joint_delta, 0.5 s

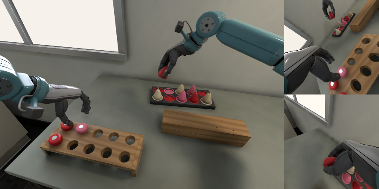R joints 108 51 -82 82 95 -69 50, 627 -237 180, -15 50 -85, 97 -10 -23, 32, tips 15 21 124, 21 68 126, 4 69 125. L joints 85 38 -60 110 69 -78 22, 534 93 123, 0 -1 -100, -72 70 -1, 45, tips 15 -17 124, 23 -77 125, 7 -77 125. Torso joints 215. Base. Head -16 38. Camera 191 -24 441, 76 -22 -61, -28 -96 0

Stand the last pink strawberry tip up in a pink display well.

R507499456530356505417485t501516497i500490498m500494498 L500500500500500500500501t500500500i500500500m500500500 B500500500 E499499
